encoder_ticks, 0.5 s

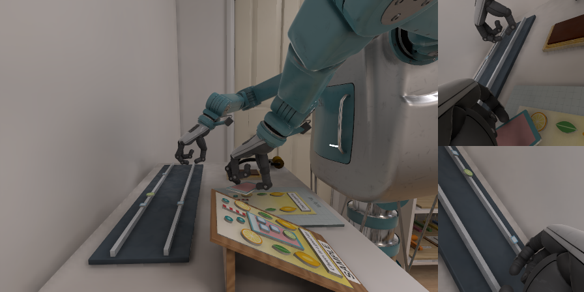R joints 73 43 -82 109 40 -62 54, 527 -135 38, -1 0 -100, 94 34 -1, 7, tips 18 31 106, 18 63 107, 6 44 74. L joints 100 41 -124 136 24 -56 83, 377 93 38, 1 0 -100, -80 60 -1, 27, tips 16 -18 107, 17 -75 108, 6 -45 63. Torso joints 266. Base. Camera 461 623 234, -3 -98 -17, -100 3 -1
2876,2537,1117,3287,2502,1341,2658,7,18,31,106,18,63,107,6,44,74,3184,2516,641,3601,2322,1407,2993,27,16,-18,107,17,-75,108,6,-45,63,266,0,0,2048

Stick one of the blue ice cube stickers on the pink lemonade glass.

2889,2387,1141,3105,2454,1270,2760,7,18,31,107,18,63,107,6,44,75,3223,2574,586,3603,2381,1609,2720,12,16,-25,105,18,-68,106,6,-45,63,265,0,0,2048
